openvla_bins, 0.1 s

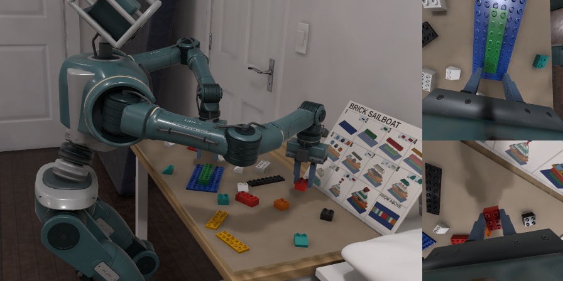R 270 119 1436, -4 94 34, 88 20 -43, 31. L -12 49 1608, -5 94 33, -98 -11 18, 46. Base. Camera 650, 5 -94 -33

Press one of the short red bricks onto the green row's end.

110 123 132 128 123 127 48 126 120 142 127 140 132 106 128 128 128
